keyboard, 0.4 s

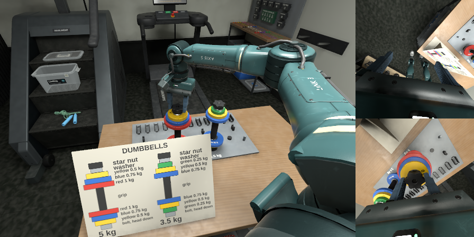R 0 389 554, -2 100 0, -94 -2 35, 48. L -451 163 225, 0 100 0, 81 0 59, 110. Base. Head -36 39. Camera 659, 0 63 78, 100 0 0

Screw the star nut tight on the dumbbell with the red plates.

R> k1 e42 x10
